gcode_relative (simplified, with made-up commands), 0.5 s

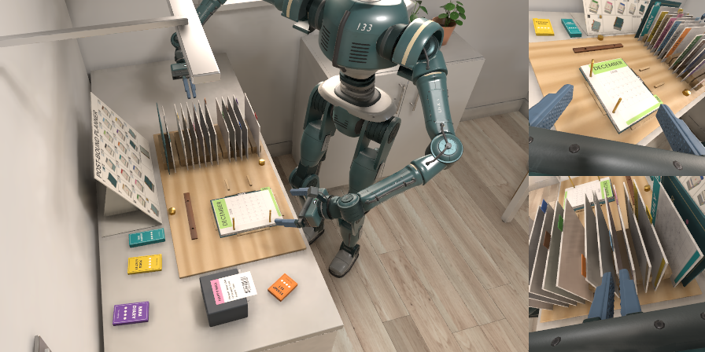R 387 -456 172, 41 66 -63, 85 -53 0, 9. L 548 146 149, 24 -85 -46, -95 -30 7, 110. Base. Camera 1266 677 1199, -53 -46 -72, -67 74 2

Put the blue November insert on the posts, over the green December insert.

T1 G91 G1 X-0.4 Y-0.9 Z-6.5 A0.7 B-0.4 C-0.1 S9.6
